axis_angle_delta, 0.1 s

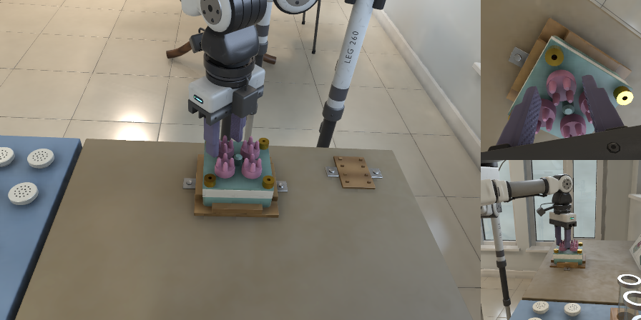R 634 7 84, 0 1 -100, -92 40 1, 44. Base. Camera 1074 155 489, -70 -19 -69, -33 94 8

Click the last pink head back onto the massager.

position: -0.6 -0.3 4.8; rotation: -0.62 -0.56 -0.55 0.1; gripper: 8.4
